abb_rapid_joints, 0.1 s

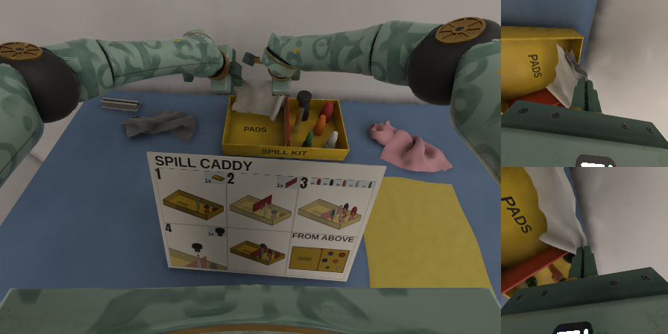R joints 93 4 -120 54 -131 61 -32, 687 -96 159, 61 -14 -78, 78 -5 62, 2. L joints 88 11 -108 54 89 -36 -38, 693 37 161, 57 -34 -75, 78 -6 63, 3. Torso joints 419. Base. Head 0 57. Camera 111 0 592, 54 0 -84, 0 -100 0
T_ROB_R: MoveAbsJ [93.3,4.4,-119.6,54.5,-131.2,61.4,-31.6], vmax, fine, tool0;
T_ROB_R: g_MoveTo 2.1;
T_ROB_L: MoveAbsJ [87.5,10.7,-107.7,53.7,89.5,-36.2,-37.5], vmax, fine, tool0;
T_ROB_L: g_MoveTo 3.1;
Set_torso [418.6];
Set_base [0.0,0.0,0.0];
Set_head [-0.1,57.2];

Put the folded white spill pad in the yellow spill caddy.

T_ROB_R: MoveAbsJ [92.3,3.4,-119.8,52.1,-131.2,60.7,-32.3], vmax, fine, tool0;
T_ROB_R: g_MoveTo 0.0;
T_ROB_L: MoveAbsJ [86.7,9.9,-107.5,51.7,89.2,-35.1,-39.1], vmax, fine, tool0;
T_ROB_L: g_MoveTo 0.0;
Set_base [0.1,-0.2,0.0];
